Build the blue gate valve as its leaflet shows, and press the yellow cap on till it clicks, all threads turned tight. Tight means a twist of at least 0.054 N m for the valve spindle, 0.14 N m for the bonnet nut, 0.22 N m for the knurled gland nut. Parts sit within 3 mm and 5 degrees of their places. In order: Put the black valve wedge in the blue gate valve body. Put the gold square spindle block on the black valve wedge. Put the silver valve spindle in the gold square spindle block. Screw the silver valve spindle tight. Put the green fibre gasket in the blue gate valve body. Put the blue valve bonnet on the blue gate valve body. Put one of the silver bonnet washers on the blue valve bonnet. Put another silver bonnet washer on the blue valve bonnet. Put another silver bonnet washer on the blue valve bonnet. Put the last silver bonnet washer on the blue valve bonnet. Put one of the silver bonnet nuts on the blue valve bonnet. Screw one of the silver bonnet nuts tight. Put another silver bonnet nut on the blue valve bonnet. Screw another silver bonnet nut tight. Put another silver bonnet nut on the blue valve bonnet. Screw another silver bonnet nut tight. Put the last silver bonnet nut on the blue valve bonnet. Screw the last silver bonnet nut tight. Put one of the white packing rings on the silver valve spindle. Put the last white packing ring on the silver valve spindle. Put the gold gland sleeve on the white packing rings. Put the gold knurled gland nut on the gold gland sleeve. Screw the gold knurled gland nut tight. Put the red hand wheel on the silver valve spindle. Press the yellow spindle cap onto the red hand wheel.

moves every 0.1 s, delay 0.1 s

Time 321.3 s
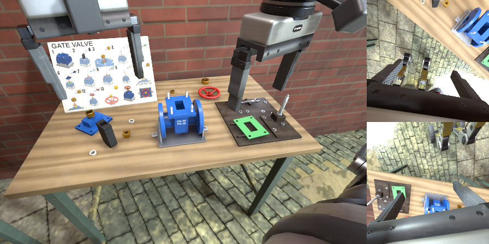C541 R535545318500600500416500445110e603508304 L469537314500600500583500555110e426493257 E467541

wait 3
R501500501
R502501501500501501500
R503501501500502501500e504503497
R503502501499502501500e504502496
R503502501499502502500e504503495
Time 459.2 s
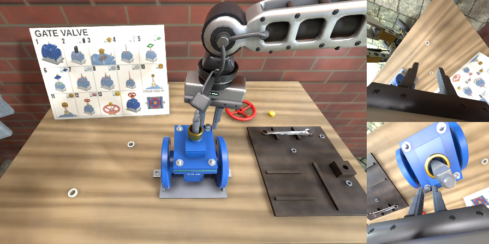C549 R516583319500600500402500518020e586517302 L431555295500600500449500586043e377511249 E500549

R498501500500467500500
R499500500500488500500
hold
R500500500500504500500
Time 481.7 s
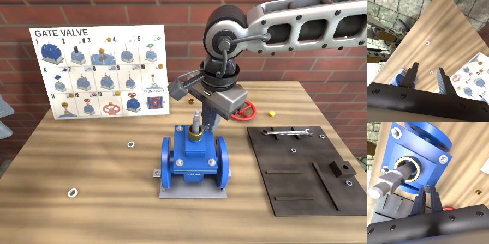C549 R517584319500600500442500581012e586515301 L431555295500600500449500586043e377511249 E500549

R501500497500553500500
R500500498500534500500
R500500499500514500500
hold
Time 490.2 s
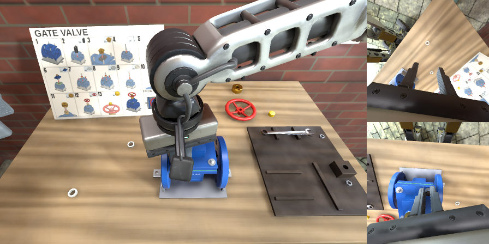C549 R500582294501600500405501470012e569511305 L431555295500600500449500586043e377511249 E500549

R498501501500557500500
R498501501500557500500
R498501502500557500500
R498501502500556500500e496490497
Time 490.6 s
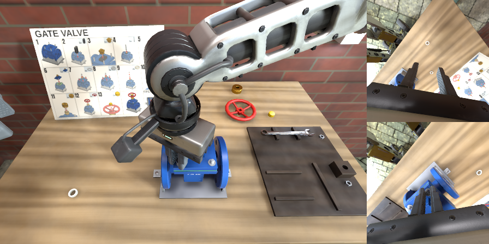C549 R499583294500600499420501560012e567507304 L431555295500600500449500586043e377511249 E500549

R499501503500556500500
R499500503500557500500
R500500503500553500500e496488495
R500500502500533500500
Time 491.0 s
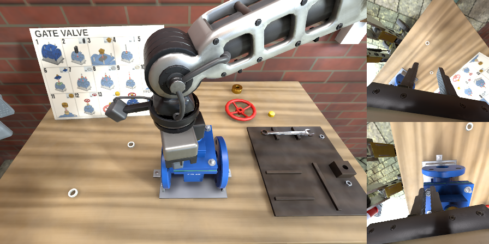C549 R498583295500600499490501600012e566503303 L431555295500600500449500586043e377511249 E500549

R500500501500508500510
R500500499501479500508
R500500498501456499500
R501500498500445499500
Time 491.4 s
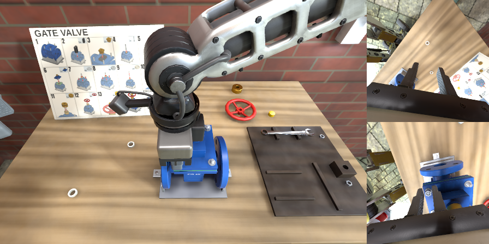C549 R498582295500600500487500599020e565501302 L431555295500600500449500586043e377511249 E500549

R501500498500444500500e504509503
R502500498500444500500
R502500497500443500500
R502500499500443500500
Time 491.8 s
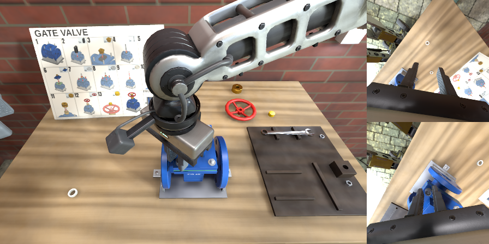C549 R499582294500600500424500565020e567506303 L431555295500600500449500586043e377511249 E500549

R502500500500444500500e504507502
R503500500500444500500
R503501500500447500487
R502501500500467500500
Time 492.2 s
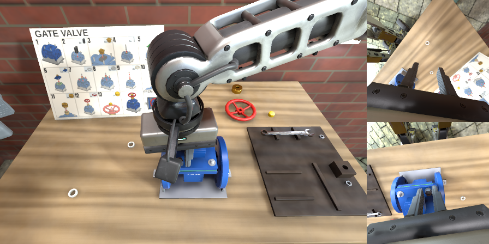C549 R500583294500600500403500477020e569510304 L431555295500600500449500586043e377511249 E500549

R501500500500488499500
hold
R500500500500504500500
R499500500500524500500
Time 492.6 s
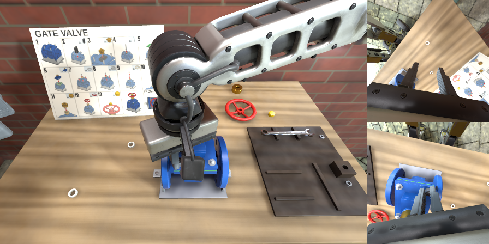C549 R500583294500600500409500458012e570512305 L431555295500600500449500586043e377511249 E500549

R498500500500544500500e496491498
R498500500500554500500
R498500500500556500500
R498500501500557500500e496491498
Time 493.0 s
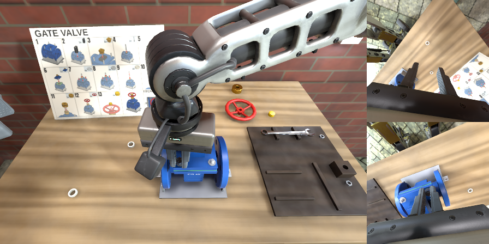C549 R499583294500600500402500522012e568509304 L431555295500600500449500586043e377511249 E500549

R498500501500557500500
R498500502500556500500
R499500502500556500500e495488496
R499500503500556500500
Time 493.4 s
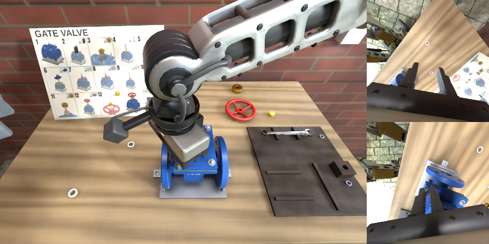C549 R498583294500600500451500587012e566505303 L431555295500600500449500586043e377511249 E500549

R499500503500553500500
R500500502500533500500
R500500501500509500510
R500500499500479500508
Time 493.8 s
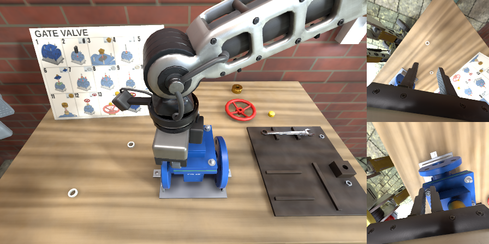C549 R498583295500600500508500600012e565501302 L431555295500600500449500586043e377511249 E500549

R500500498500455500500
R501500497500445500500e503508503
R501500498500444500500
R502500498500444500500
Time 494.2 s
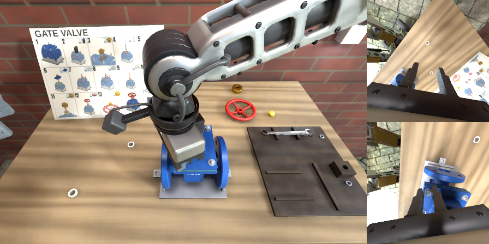C549 R498583294500600500448500585020e566504303 L431555295500600500449500586043e377511249 E500549

R502500498500444500500
R502500499500443500500e504508502
R502500499500443500500
R503500500500444500500
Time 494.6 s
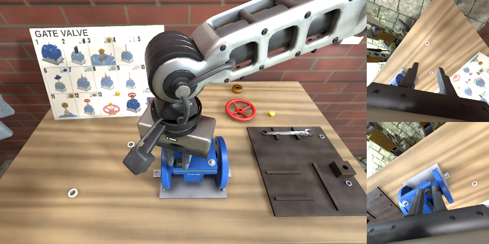C549 R499583294500600500404500528020e568508304 L431555295500600500449500586043e376511249 E500549

R503501500500448500487
R501500500500467500500
R501500500500488499500
hold
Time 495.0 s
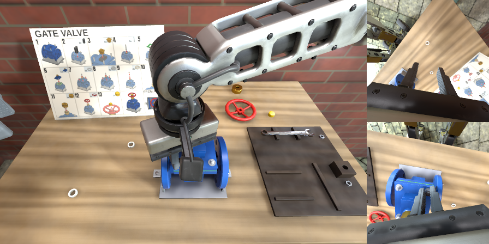C549 R500583294500600500408500460012e570512305 L431555295500600500449500586043e377511249 E500549

R500500500500504500500
R499500500500523500500e498495499
R498500500500544500500
R498500500500554500500e496491498
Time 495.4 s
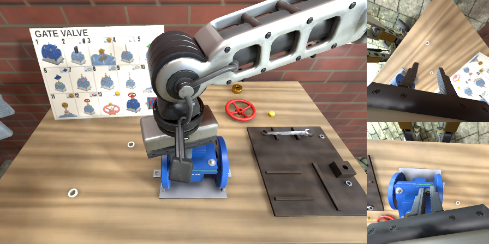C549 R500583294500600500402500481012e569511305 L431555295500600500449500586043e376511249 E500549

R498500501500556500500
R498500501500557500500e495489497
R498500502500557500500
R498500502500556500500
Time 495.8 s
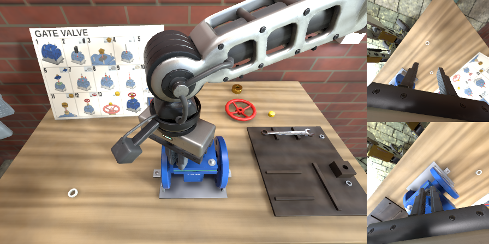C549 R499583294500600500414500551012e567507304 L431555295500600500449500586043e377511249 E500549

R499500502500556500500
R499500503500556500500e496488496
R500500503500553500500
R500500502500534500500
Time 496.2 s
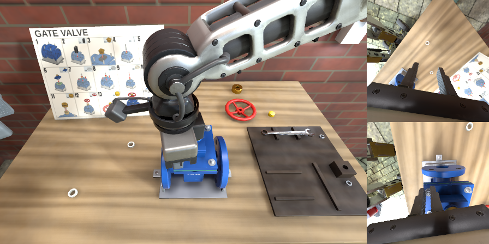C549 R498583295500600500480500598012e566503302 L431555295500600500449500586043e377511249 E500549

hold
hold
hold
R500500499500477500510
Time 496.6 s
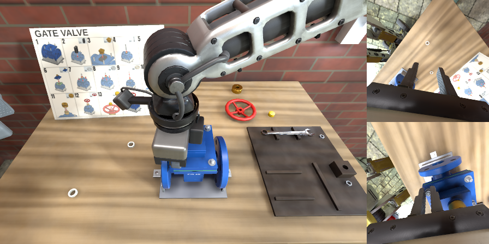C549 R498583295500600500510500600012e565501302 L431555295500600500449500586043e377511249 E500549

R500500498500453500508
R501500498500444500500e503509503
R501500498500444500500
R502500497500444500500
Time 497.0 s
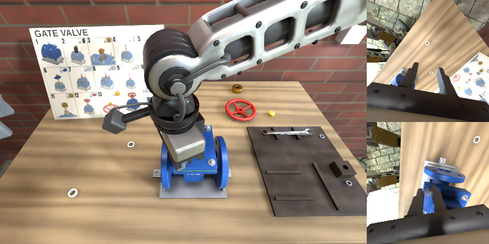C549 R498583294500600500448500585020e566504303 L431555295500600500449500586043e377511249 E500549

R502500498500443500500
R502501499500443500500e504508502
R502500499500444500500
R503500500500444500500
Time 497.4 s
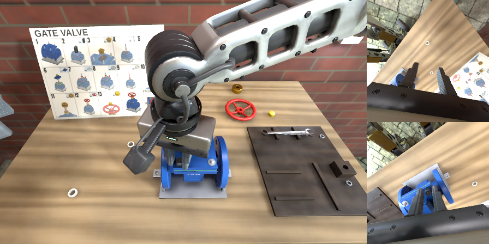C549 R499583294500600500402500518020e568508304 L431555295500600500449500586043e377511249 E500549

R503500500500447500487
R501500500500467500500
R500500500500488500500
hold
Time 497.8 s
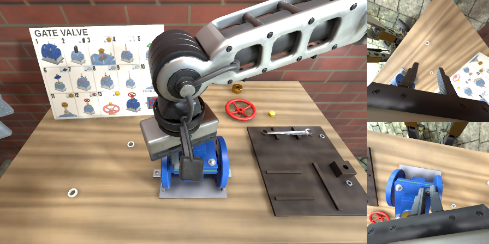C549 R500583294500600500408500460012e570512305 L431554295500600500449500586043e377511249 E500549

R500500500500504500500e499496499
R499500500500524500500e497494499
R498500500500544500500
R498500500500554500500
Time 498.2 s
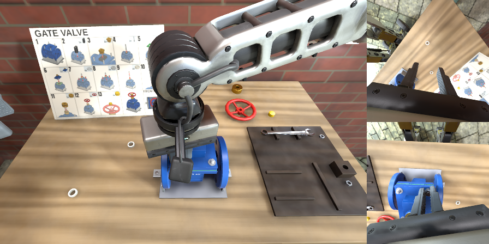C549 R500583294500600500402500481012e569511305 L431555295500600500449500586043e377511249 E500549

R498500501500556500500e496491498
R498500502500557500500
R498500502500557500500e495489497
R498500502500556500500
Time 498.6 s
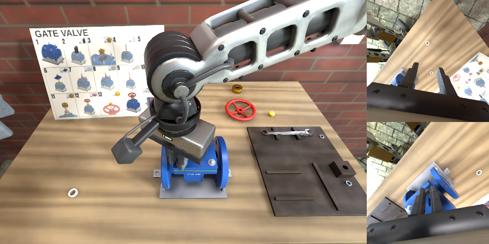C549 R499583294500600500420500560012e567508304 L431555295500600500449500586043e377511249 E500549

R499500503500556500500
R499500503500556500500e496489496
R500500503500553500500
R500500502500534500500
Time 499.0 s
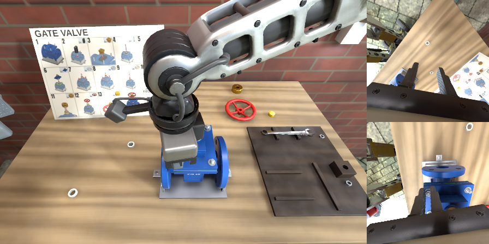C549 R498583295500600500480500598012e566503303 L431555295500600500449500586043e377511249 E500549

R500500501500509500510
R500500499500478500508
R501500498500455500500
R501501497500446500500e503509503
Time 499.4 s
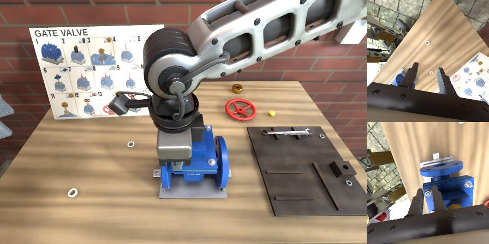C549 R498583295500600500496500600020e565502302 L431555295500600500449500586043e377511249 E500549

R501500498500444500500
R502500498500443500500
R502500498500443500500
R502500499500444500500e503507502
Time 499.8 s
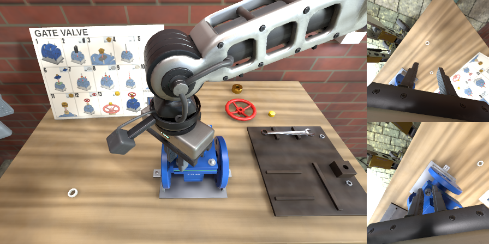C549 R499583294500600500418500557020e567507304 L431555295500600500449500586043e377511249 E500549

R502500499500444500500
R503500500500443500500
R503500501500447500487
R501500500500467500500
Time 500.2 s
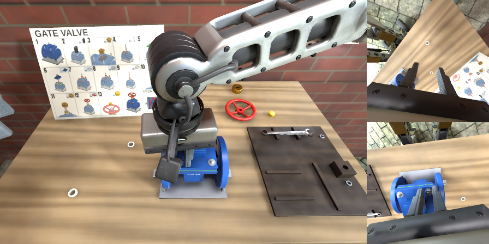C549 R500583294500600500403500477017e569511305 L431555295500600500449500586043e377511249 E500549

R501501500
R501501500500498500500
R500501500500504500500
R499501500500524500500e498494499
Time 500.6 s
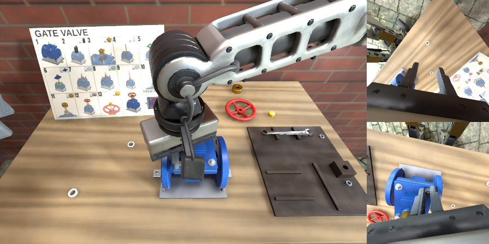C549 R500583294500600500409500459012e570512305 L431555295500600500449500586043e377511249 E500549

R498501499500544500500
R498501500500554500500
R498500500500556500500e496491498
R498500501500557500500
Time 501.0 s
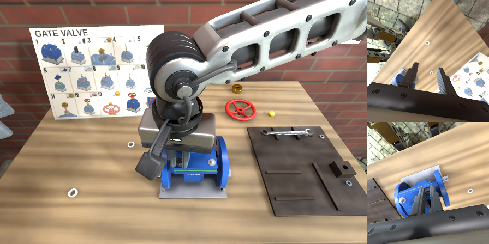C549 R499583294500600500401500511012e569510304 L431555295500600500449500586043e377511249 E500549

R498500501500557500500
R498500502500557500500e495489497
R498501502500556500500
R499501502500556500500
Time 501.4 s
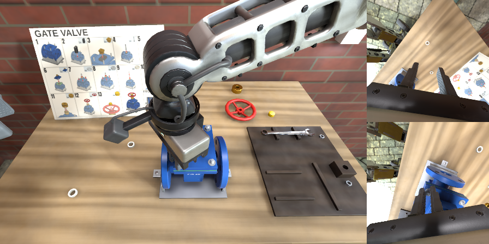C549 R498583294500600500451500587012e566506303 L431555295500600500449500586043e376511249 E500549

R499501503500553500500e496491497
R500500502500533500500
R500500501500508500510
R500500499500479500508
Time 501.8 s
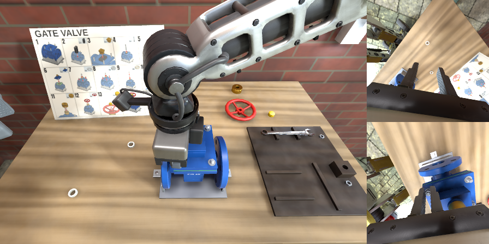C549 R498583295500600500509500600012e565502302 L431555295500600500449500586043e377511249 E500549

R500500498500456500500
R500500498500445500500e504509503
R501500498500444500500
R502500497500444500500
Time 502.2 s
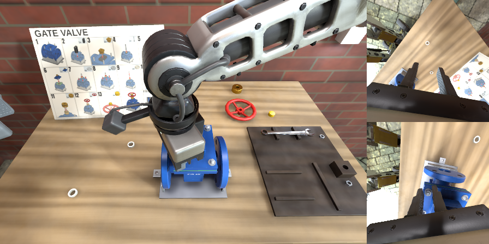C549 R498583294500600500448500585020e566505303 L431555295500600500449500586043e377511249 E500549

R502500498500443500500e505509503
R502501499500443500500
R502500500500444500500
R503500500499444500500e504506501
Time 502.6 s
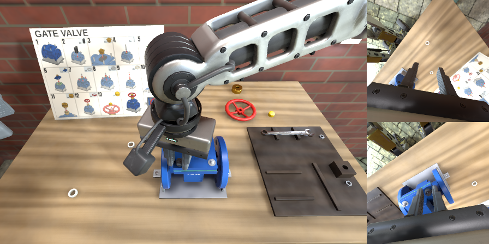C549 R499583294500600501402500518020e568509304 L431555295500600500449500586043e377511249 E500549

R503500500500447500487
R501500500500467500500
R500500500500488500500
hold
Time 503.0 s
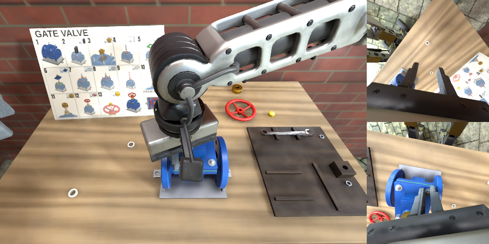C549 R500583294500600500409500459012e570512305 L431555295500600500449500586043e377511249 E500549

hold
hold
R499500500500523500500
R498500500500547500500
R498500500500556500500e495491498
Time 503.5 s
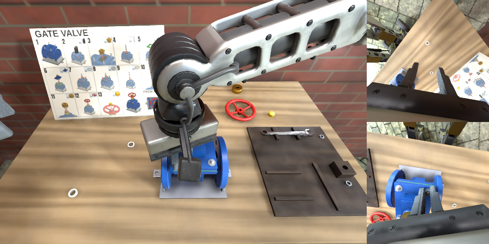C549 R500583294500600500404500471012e569512305 L431555295500600500449500586043e376511249 E500549

R498500501500556500500
R498500501500556500500
R498500502500556500500e495490497
R498500502500557500500
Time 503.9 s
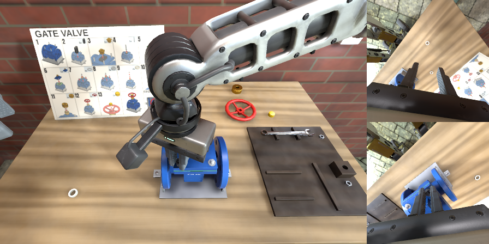C549 R499583294500600500414500551012e568508304 L431555295500600500449500586043e377511249 E500549

R499500503500557500500
R499500503500556500500
R500500503500552500500e496489496
R500500502500533500500
